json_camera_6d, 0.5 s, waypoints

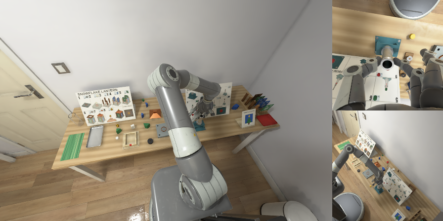R 275 47 953, -1 64 77, -96 21 -18, 27, tips 0 -27 175, 30 94 176, 0 23 178, -30 99 175. Camera 1698, 0 -64 -77
{"arm": {"position": [0.275, 0.047, 0.953], "rotation": [0.277, 0.741, -0.612, -0.961, 0.210, -0.180], "gripper": 0.027, "thumb": [0.000, -0.027, 0.175], "index": [0.030, 0.094, 0.176], "middle": [0.000, 0.023, 0.178], "ring": [-0.030, 0.099, 0.175]}}

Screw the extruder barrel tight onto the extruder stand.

{"arm": {"position": [0.275, 0.047, 0.953], "rotation": [0.318, 0.731, -0.604, -0.948, 0.243, -0.206], "gripper": 0.030, "thumb": [0.000, -0.030, 0.176], "index": [0.030, 0.094, 0.176], "middle": [0.000, 0.026, 0.178], "ring": [-0.030, 0.099, 0.175]}}
